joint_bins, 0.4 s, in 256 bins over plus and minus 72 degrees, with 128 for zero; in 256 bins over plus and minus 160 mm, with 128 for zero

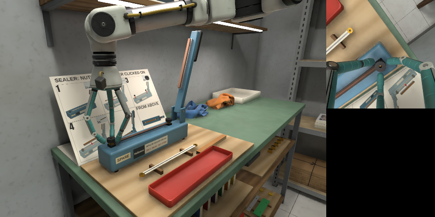R joints 89 25 -101 84 90 -79 41, 653 -92 106, 0 0 -100, 95 31 0, 30, tips 0 -21 199, 19 10 200, -19 10 199. Torso joints 415. Camera 198 204 342, 63 -73 -28, -76 -65 0

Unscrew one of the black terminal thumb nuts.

127 128 129 128 127 127 213 44 128 128 128 128 128 128 128 128 128 128
